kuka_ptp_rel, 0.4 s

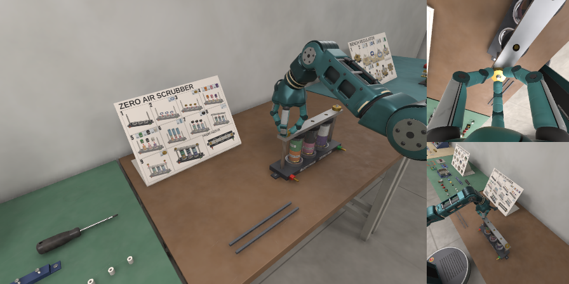R joints 13 13 100 9 -74 168, 508 -76 972, 0 1 -100, -100 0 0, 20, tips 0 -18 152, 17 10 151, -15 9 151. Torso joints 822. Base. Camera 109 435 1336, 72 -44 -53, -56 -82 -8

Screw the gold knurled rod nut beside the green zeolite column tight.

PTP_REL {A1 -0.09, A2 0.10, A3 -0.21, A4 -0.08, A5 0.08, A6 0.07}
GRIP(14.9)
SET_thumb({thumb_x 0.0, thumb_y -26.1, thumb_z 14.7})
SET_index({index_x 30.5, index_y 18.3, index_z 23.1})
SET_middle({middle_x -29.8, middle_y 16.7, middle_z 21.3})
